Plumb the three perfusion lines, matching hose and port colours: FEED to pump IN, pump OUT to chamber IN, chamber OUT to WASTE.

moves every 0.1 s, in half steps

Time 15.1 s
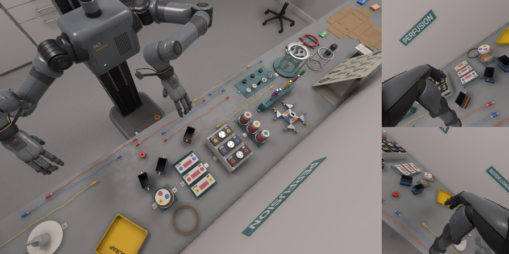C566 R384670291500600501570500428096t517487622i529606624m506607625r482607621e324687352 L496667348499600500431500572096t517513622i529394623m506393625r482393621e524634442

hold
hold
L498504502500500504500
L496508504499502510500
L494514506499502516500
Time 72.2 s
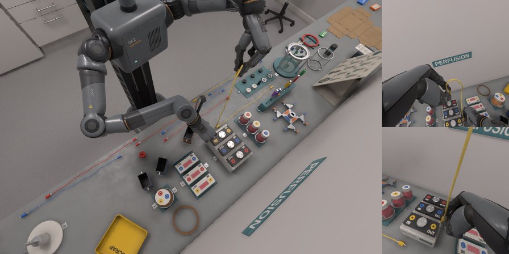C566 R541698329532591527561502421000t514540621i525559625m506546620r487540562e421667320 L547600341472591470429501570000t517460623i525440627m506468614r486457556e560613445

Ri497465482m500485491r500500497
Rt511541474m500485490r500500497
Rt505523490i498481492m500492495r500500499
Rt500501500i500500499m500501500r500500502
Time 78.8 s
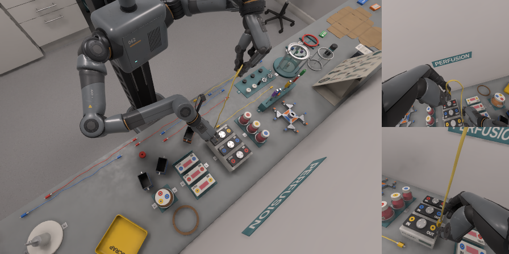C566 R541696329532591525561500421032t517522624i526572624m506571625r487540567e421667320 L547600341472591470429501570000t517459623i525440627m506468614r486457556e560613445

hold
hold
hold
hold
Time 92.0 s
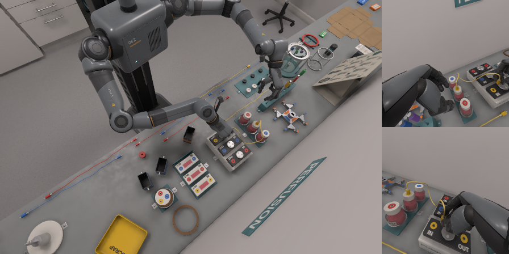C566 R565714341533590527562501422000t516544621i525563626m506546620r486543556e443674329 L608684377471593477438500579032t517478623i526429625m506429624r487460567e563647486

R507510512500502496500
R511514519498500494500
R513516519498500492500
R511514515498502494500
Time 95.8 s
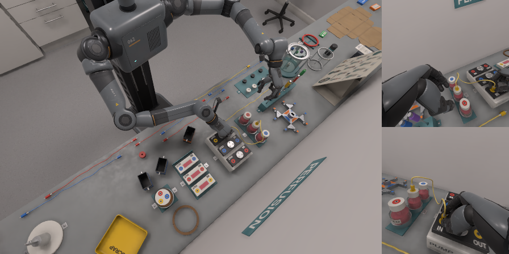C566 R568723345541588526561495421000t516544621i525563626m506546620r486543556e444681334 L607684377471593477439500579032t517478623i526429625m506429624r487460567e563647486

R500544498
R500546498
hold
hold
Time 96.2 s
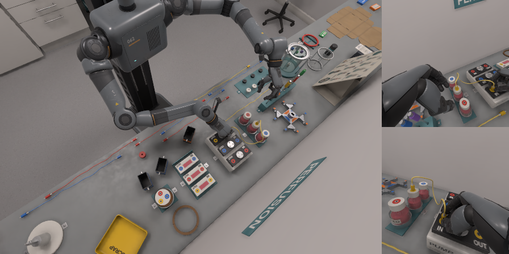C566 R568723345541588526562494421000t516545621i525564626m506546619r486543556e444681335 L607684377471593477439500579032t517478623i526429625m506429624r487460567e563647486

R500538500
R500530500
R500520500
R500510500e500496496
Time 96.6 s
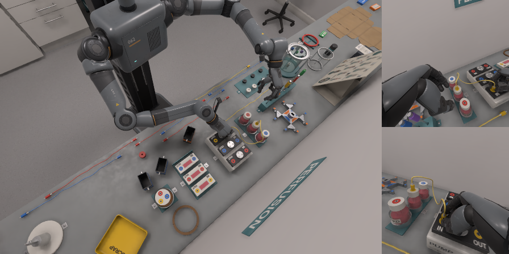C566 R568723345539588526561496421000t516545621i525564626m506546620r486543556e444681335 L607684377471593477439500579032t517478623i526429625m506429624r487460567e563647486

R500502500
R500496500
hold
R498496500 L498500500
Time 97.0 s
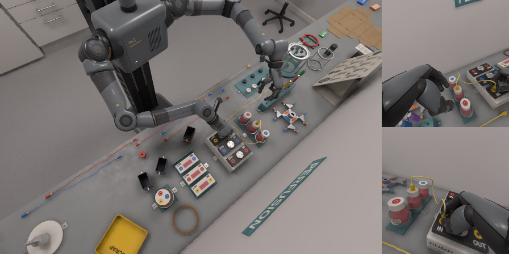C566 R568723345539588526561497421000t516545621i525564626m506546620r486543556e445680334 L608684377471593477438500579032t517478623i526429625m506429624r487460567e563647486

hold
hold
Rt507533480i498474490m500488493 L492494506502498498500
Rt502512495i499491498m500496498 L483486515502496496500
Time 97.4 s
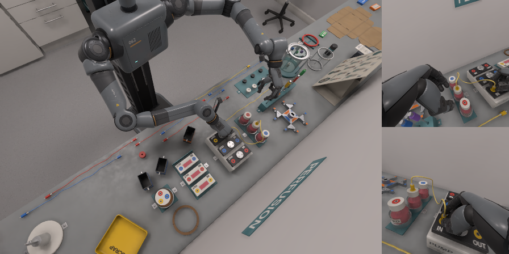C566 R568723345539588526561497421000t516544621i525564626m506546621r486543556e444680334 L607684377472593478438500578032t517478623i526429625m506429624r487460567e563647486

Rt500499500i500501500m500501500 L472474526504492494500
Rt500499500 L462466536506488492500
R498494500t499499499i500501499m500501499 L460466540508486492500
R492492496t499499499i500502499m500502499 L464468534506488494500
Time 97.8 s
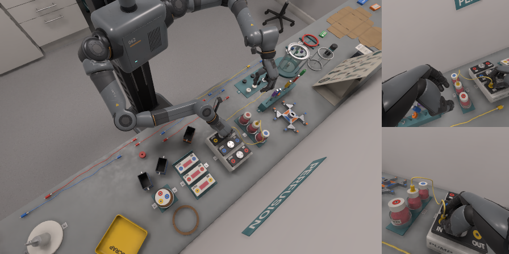C566 R568721345539588526561496421000t517541621i525567626m506548620r486543556e444680333 L599677385479596480431500572032t517478623i526429625m506429624r487460567e559639496

R485486489t499494500i500504499m500508501r500499502 L475480521504492496500
R479476485t499487502i501507499m500516503r500499505 L487490509504496498500
R475460480t500483502i501509498m500519504r500499505 L496496504
R471448476i500504499m500515503r500499505 L498498500500500500500
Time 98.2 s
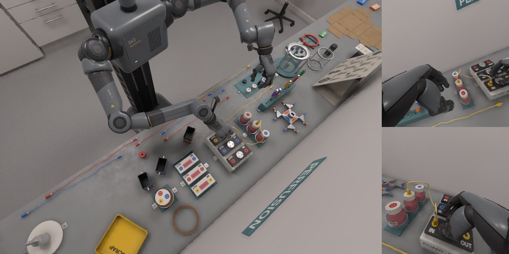C566 R563715341539588526561496421025t516528623i526575624m506565623r487542561e440678330 L597675387481596482429500570032t517478623i526429625m506429624r487460567e557636499

R473432480t500492501i500499500r500499505e478468471
R477420485i500496501r500499505e486460471
R481418487i500497500m500502500e489460475
R479422483500498504500i500498500
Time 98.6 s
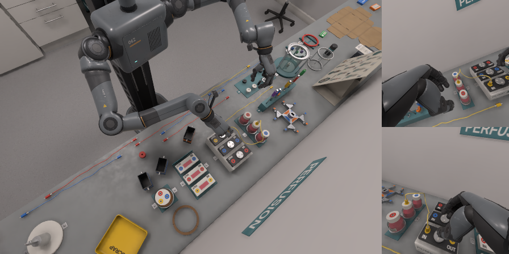C566 R558698337539588526561497421032t516523624i526572625m506571624r487541566e436671324 L597674387481596481429500570032t517478623i526429625m506429624r487460567e557636499

R464434472498496506500
R448446461496496508500
R435458452494496508500
R427464446493494510500
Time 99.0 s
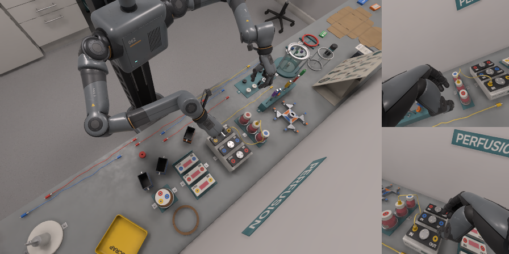C566 R545686328533591524564497423032t516523624i526571625m506571624r487541567e427663319 L597674387481596481429500570032t517478623i526429625m506429624r487460567e557636499

R425470441493492512500e433458480
R425470441493492510500e431452484
R425468441495494510500
R425468443495494512500
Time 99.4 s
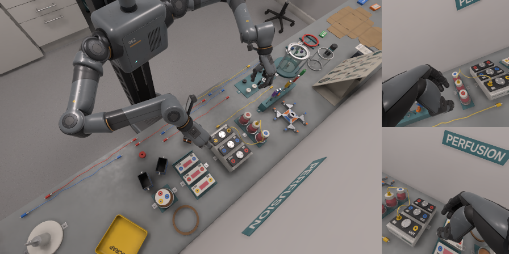C566 R528679315525595521568498427032t516523624i526571625m506571624r487541567e411654316 L597674387481596481429500570032t517478623i526429625m506429624r487460567e557636499

R433472450493494510500
R444478459496494508500
R462484470498496506500
R477490481498498504500
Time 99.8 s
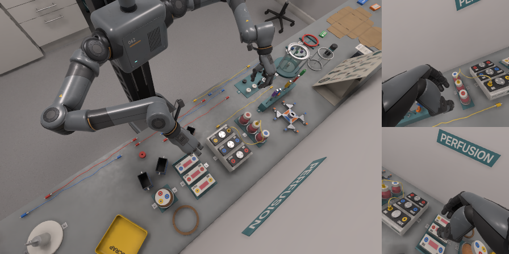C566 R517675307520596519571499429032t516523624i526571625m506571624r487541567e400647316 L597674387481596481429500570032t517478623i526429625m506429624r487460567e557636499

R489496491
R496498498500500502500
R500500500
hold
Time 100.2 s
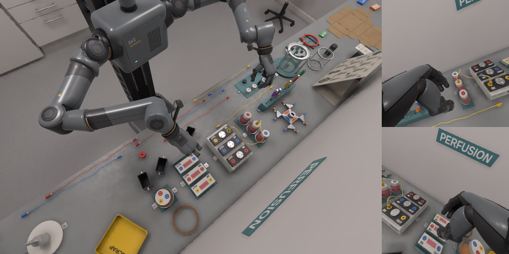C566 R516675306518596519571500430032t516523624i526571625m506571624r487541567e399646316 L597674387481596481429500570032t517478623i526429625m506429624r487460567e557636499

hold
hold
R506502504 L504502498
R515504511 L506506494498502502500
R529506520500502498500 L513512491498504502500
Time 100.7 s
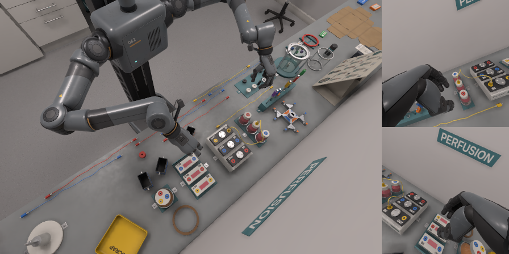C566 R518675307518597519571500430032t516523624i526571625m506571624r487541567e401647316 L597675387481596481429500571032t517478623i526429625m506429624r487460567e558637499

R540510526502504496500 L519516487498506504500
R550514533502504498500 L523520481496508506500
R556516537502504498500 L525522479494508506500
R558516542502504496500e556516499 L527524480494508504500
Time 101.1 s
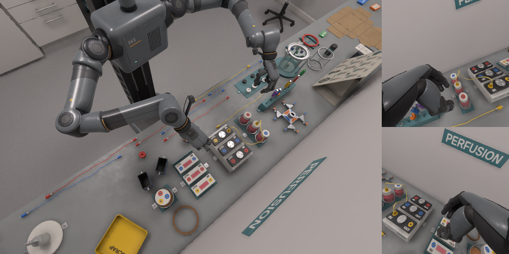C566 R528678314521596520569500428032t516523624i526571625m506571624r487541567e412652315 L602679383476595479433499574032t517478623i526429625m506429624r487460567e560642494

R558514542502504496500 L525524479494508504500
R558514542502504496500 L523520481496508504500e510514473
R558516540504506496500 L519516485496506504500
R558516540504506496500 L513510489498504504500
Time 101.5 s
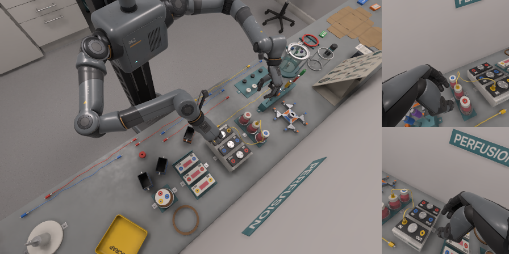C566 R541681323524595521566500425032t516523624i526571625m506571624r487541567e425655316 L607684379472593477438500578032t517478623i526429625m506429624r487460567e562645488

R558514542502504496500 L508506492498502502500
R558514542502504496500
R556516541502504496500
R554518539502504496500
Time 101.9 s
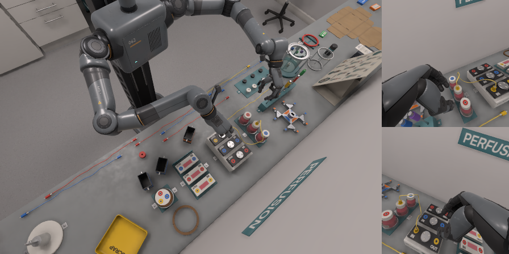C566 R555685332526594522564500423032t516523624i526571625m506571624r487541567e438659320 L608685378470593477438500579032t517478623i526429625m506429624r487460567e562647487

R550522535502504496500e545508521
R538534526 L500500500
R527546518500502496500
R513560509
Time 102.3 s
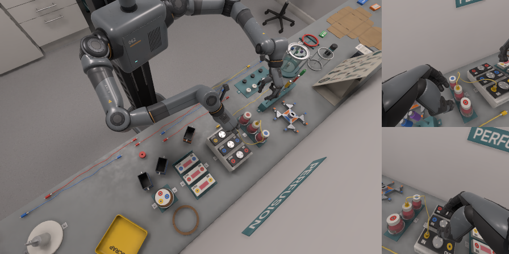C566 R564692338529593523562500422032t516523624i526571625m506571624r487541567e446662325 L608685378471593477438500579032t517478623i526429625m506429624r487460567e562646487

R504568504
R500570500
R500566498e496522508
R500556500
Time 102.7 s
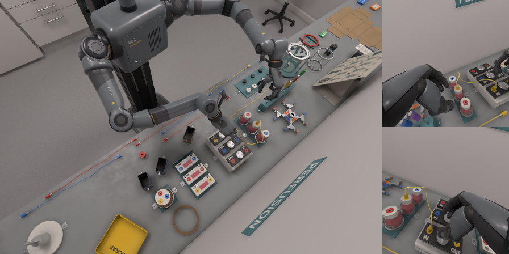C566 R564707339529593523562500421032t516523624i526571625m506571624r487541567e445669327 L608685378471593477438500579032t517478623i526429625m506429624r487460567e562646487

R500544500
R498530500
R498518500
hold
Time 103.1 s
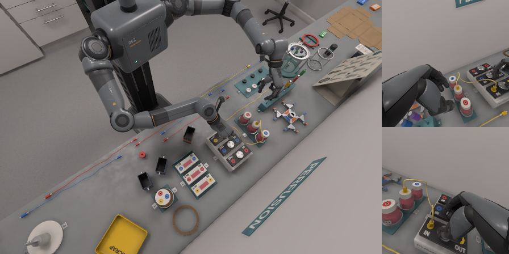C566 R564715339530593523562500421032t516523624i526571625m506571624r487541567e445672328 L608685378471593477438500579032t517478623i526429625m506429624r487460567e562646487

hold
R500500500
hold
R500500502t501503500i500496500m500498500
R504502506t501506500i499494500m500496500
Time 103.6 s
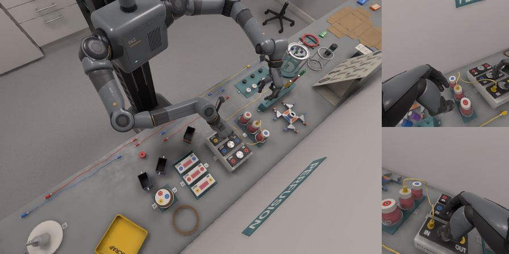C566 R564715339530593523562500421029t517524624i526569625m506570624r487541567e445672328 L608685378471593477438500579032t517478623i526429625m506429624r487460567e562646487

R509506511m500496500
R515510513m500496500
R519512517502500500500t500504499i500497499m500498500
R517510515t501513496i499493498m500494498r500500498
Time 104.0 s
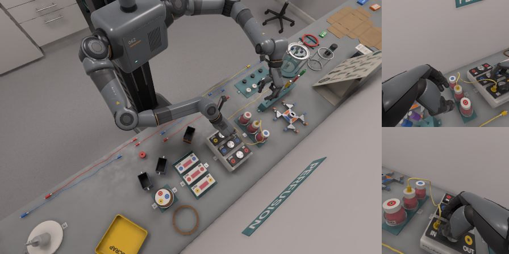C566 R568717343529593524562501422019t517530623i525564624m506566624r487541567e448673331 L608685378471593477438500579032t517478623i526429625m506429624r487460567e562646487

R511508511t500501500i500499500m500499500r500499500
R506504506t499497501i500502501r500500501
Rt499493502r500500501
Ri500502500
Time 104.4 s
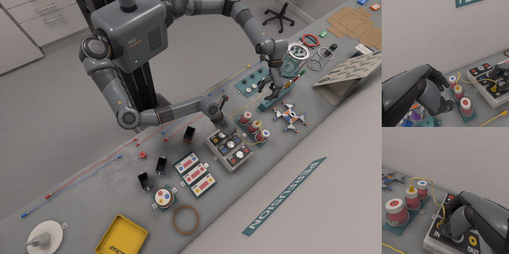C566 R569718344529593524562500422019t517529624i525565625m506565624r487540567e450673332 L608685378471593477438500579032t517478623i526429625m506429624r487460567e562646487

hold
Rt500503500i500496500m500498500
Rt500505500m500496500
R500498498498502502500t500505500i500495500m500496500
Rt500505500i499494500m500496500
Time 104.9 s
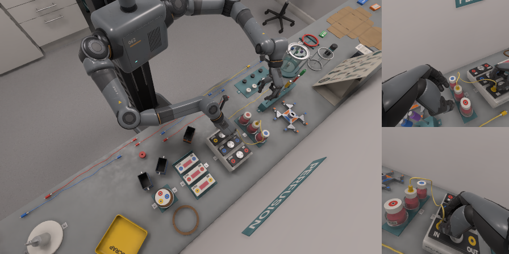C566 R569718343529593523561500421011t517534624i525560625m506561624r487540567e450673332 L608685378471593477438500579032t517478623i526429625m506429624r487460567e562646487

R500500500500500500500t500504500i499494500m500496500
Rt500505500i499494500m500496500
Rt500499500i499494500m500496501
R500502500m500495501
